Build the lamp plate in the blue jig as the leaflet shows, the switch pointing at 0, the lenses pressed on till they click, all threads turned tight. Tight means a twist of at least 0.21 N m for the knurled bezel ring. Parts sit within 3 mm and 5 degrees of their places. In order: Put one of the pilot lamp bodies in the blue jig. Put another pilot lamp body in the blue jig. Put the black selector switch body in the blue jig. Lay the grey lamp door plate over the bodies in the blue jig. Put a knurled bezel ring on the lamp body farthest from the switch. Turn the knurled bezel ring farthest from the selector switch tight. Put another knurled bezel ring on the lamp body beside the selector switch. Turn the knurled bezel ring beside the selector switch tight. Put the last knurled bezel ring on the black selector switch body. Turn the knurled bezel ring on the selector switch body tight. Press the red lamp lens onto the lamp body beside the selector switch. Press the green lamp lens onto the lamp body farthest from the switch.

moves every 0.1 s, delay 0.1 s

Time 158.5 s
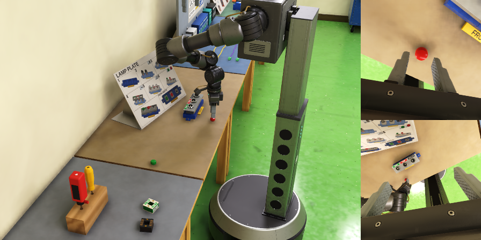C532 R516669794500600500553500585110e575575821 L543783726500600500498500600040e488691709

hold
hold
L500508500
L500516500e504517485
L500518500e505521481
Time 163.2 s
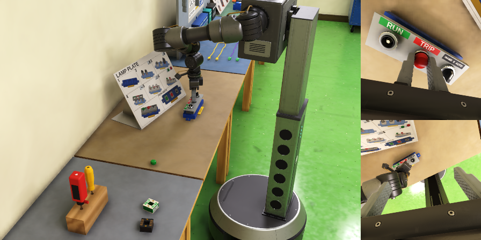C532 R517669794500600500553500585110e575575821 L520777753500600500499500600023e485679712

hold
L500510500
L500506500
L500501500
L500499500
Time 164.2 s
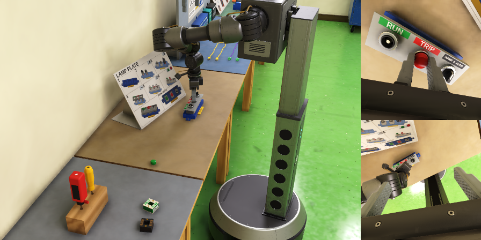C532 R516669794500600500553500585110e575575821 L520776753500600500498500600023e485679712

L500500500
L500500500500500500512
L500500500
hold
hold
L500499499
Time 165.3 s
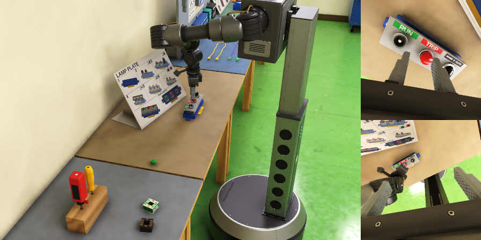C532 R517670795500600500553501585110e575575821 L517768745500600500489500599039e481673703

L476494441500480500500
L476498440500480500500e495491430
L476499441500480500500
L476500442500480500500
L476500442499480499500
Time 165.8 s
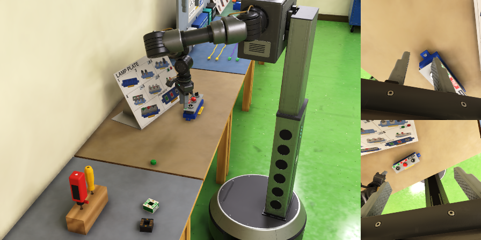C532 R516670794500600500553500585110e575575821 L505767715500600501455499589039e481669667

L476500441499480500500
L475500440500480500500
L475500441500480500500e527489437
L475500441500479500500e530489443
L476500442500480500500e531490450
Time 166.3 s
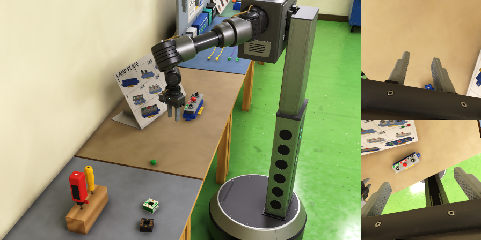C532 R516670794500600500553500585110e575575821 L492767684500600500426500568039e494664633

L476500441500480500500
L476501441500480500500
L475502441499480501500
L476507442499480500500
L476512444500481500500
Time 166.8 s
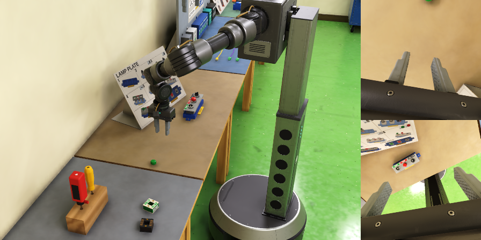C532 R516669794500600500553500585110e575575821 L481768654501600500407500538039e509662615

L478523449500482500500
L482532457499485501500
L489533473499491501500
L495528487500496501500e492510509
L499516498
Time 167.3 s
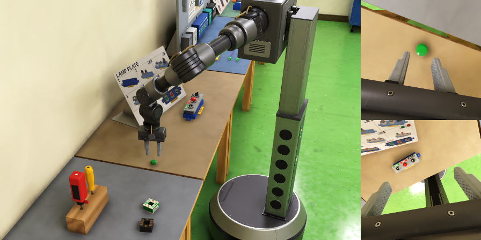C532 R516669794500600500553500585110e575575821 L473782636501600500401500517039e509666615

hold
L501500501
hold
hold
L499508501
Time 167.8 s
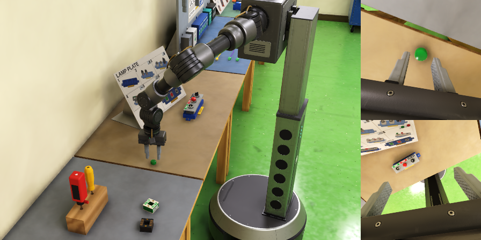C532 R516669794500600500553500585110e575575821 L473784635500600500401500517039e509667616

L499516501499500500500
L500518501
L501514501
L501507500
hold
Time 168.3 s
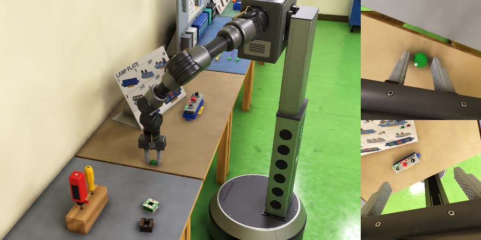C532 R516670794500600500553500585110e575575821 L473790636500600500401500517039e506671619

hold
L500500500500500500461
hold
hold
hold
hold
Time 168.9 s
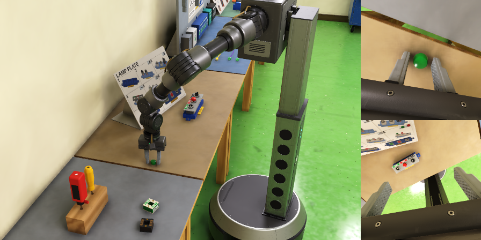C532 R516670794500600500553500585110e575575821 L473791636500600500401500517039e506671619

hold
hold
hold
hold
hold
L501487501
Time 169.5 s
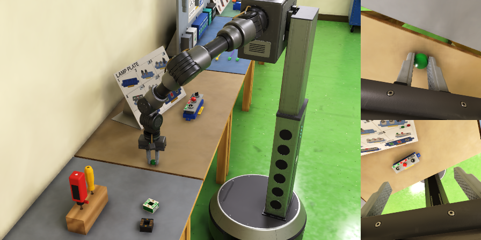C532 R516670794500600500553500585110e575575821 L473790636500600500401500517023e506671619

L502474504
L507461516
L513457529
L519463543
L523474552
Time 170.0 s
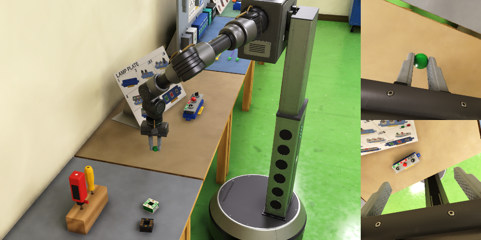C532 R516669794500600500553500585110e575575821 L478773646499600500401499517023e510663614

L525486559e482499517
L526493561e475502526
L527498561e471506533
L527499561e469508539
L528500560e468510547
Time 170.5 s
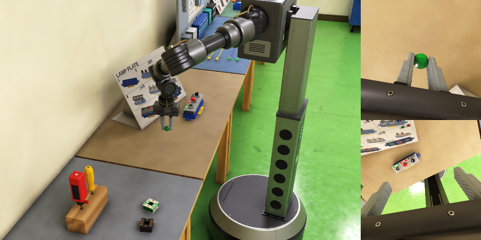C532 R516670794500600500553500585110e575575821 L490769677500600500401500517023e498665628

L527500560e469512553
L527500561e470512560
L527500561e473511566
L527500560
L527500560
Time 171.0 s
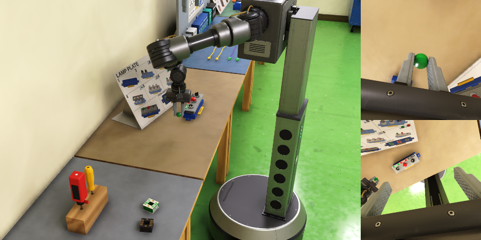C532 R516669794500600500553500585110e575575821 L503769708500600500401500517023e483671659

L527502559
L525503555
L520505544
L514506531
L507505515
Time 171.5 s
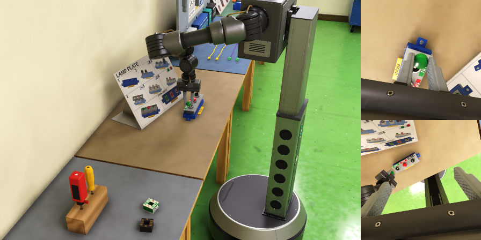C532 R516670795500600500553500585110e575575821 L514771733500600499401500517023e481677689

hold
hold
hold
hold
L501500504
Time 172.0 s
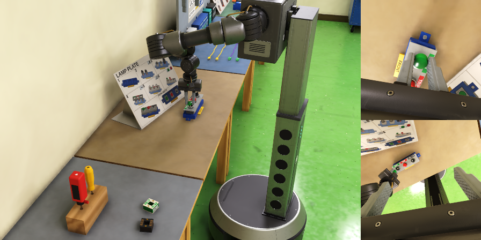C532 R516670794500600500553500585110e575575821 L515772734500600500401500517023e481678690

L501500507
L502501509
L502502510
L502503508e501500510
L501504506
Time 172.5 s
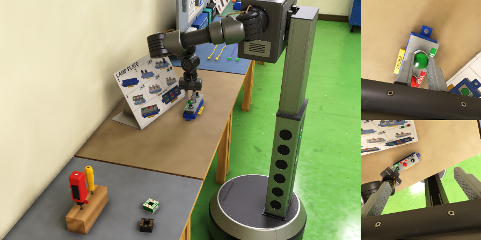C532 R516670794500600500553500585110e575575821 L515773738500600500401500517023e481678695

L501506503
L500507501
L500507500
L500506500
L501504500
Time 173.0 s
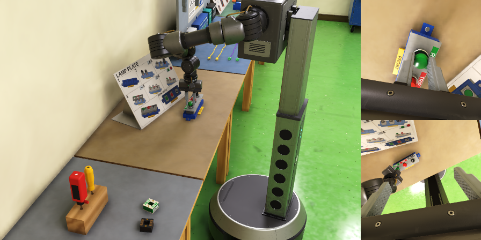C532 R516670794500600500553500585110e575575821 L516776739501600500401501517023e482680696

L500502500
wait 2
L500502500
L500505500
L500508500
L500510500
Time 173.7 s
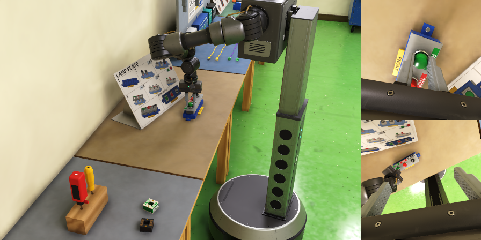C532 R517669794500600500553500585110e575575821 L516777739500600500401500517023e482681696

hold
hold
L500505500
L500500500
L500498500
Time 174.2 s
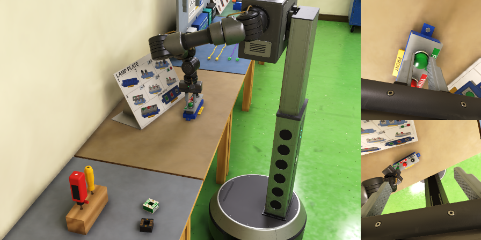C532 R517670794500600500553500585110e575575821 L516777739500600500401500517023e482681696

L500496500
hold
hold
L499498500
hold
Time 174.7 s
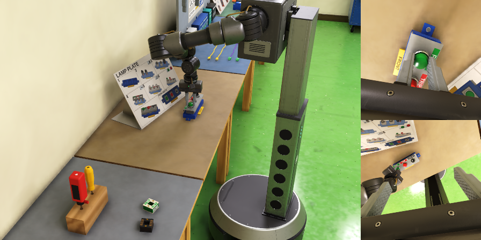C532 R516669794500600500553500585110e575575821 L516776739501600500401501517023e482681696

hold
L499500500
L499501500501500501512
hold
hold
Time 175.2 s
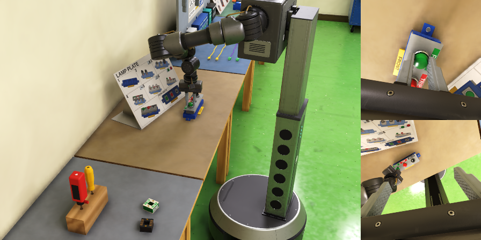C532 R516669794500600500553500585110e575575821 L516776739501600500401501517024e482681695

hold
L500499500
L501489500
L501477499
L501463499e493464507
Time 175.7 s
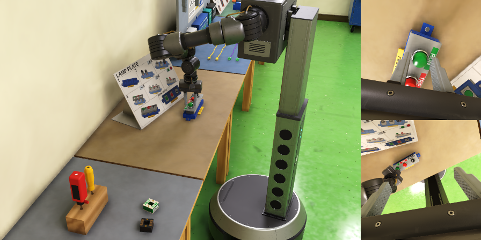C532 R516670794500600500553500585110e575575821 L516774739500600500401500517035e481678695

L501454495500500500540e493451508
L505453486499500500540e492452499
L509460476499500500540e494464489
L510476473499500499540
L508491475500500499529
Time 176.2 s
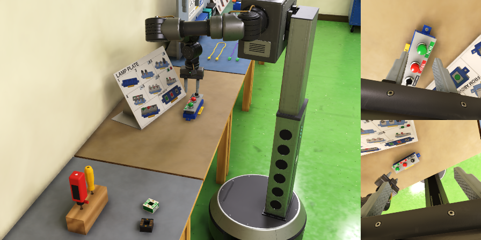C532 R516670795500600500553500585110e575575821 L518753733499600501401499517058e478658693

L505500484
hold
L501500500499500500500
hold
hold
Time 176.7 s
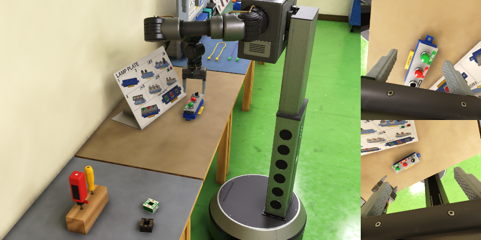C532 R516670794500600500553500585110e575575821 L520752727500600500401500517080e478659691

hold
hold
hold
hold
hold
